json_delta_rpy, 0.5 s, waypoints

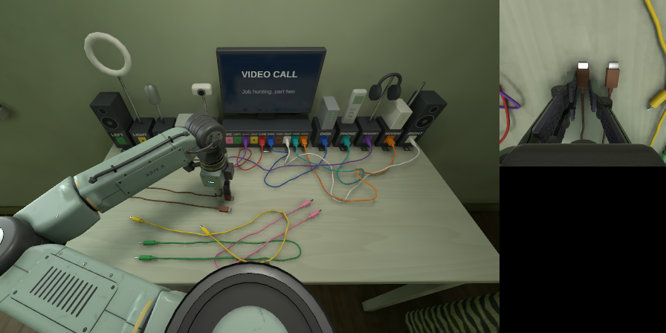R 589 85 19, -1 -5 -100, -99 15 0, 16. Base. Head 0 50. Camera 233 0 572, 65 0 -76, 0 -100 0

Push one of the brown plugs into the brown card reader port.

{"arm": {"position": {"x": 20.0, "y": 20.0, "z": 60.0}, "rotation": {"roll": 0.0, "pitch": -0.2, "yaw": 19.1}, "grip": 0.09}}
